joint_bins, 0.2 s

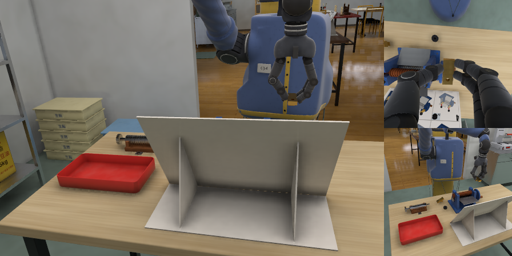R joints 134 4 -109 98 -69 46 80, 638 156 205, -8 -2 -100, -22 98 0, 20, tips 0 -20 176, 15 22 178, -15 22 178. Torso joints 449. Camera 1589 312 492, -82 -43 -38, -44 89 -7

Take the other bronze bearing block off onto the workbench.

126 120 139 130 128 137 144 8 128 128 128 128 128 128 128 128 128 128
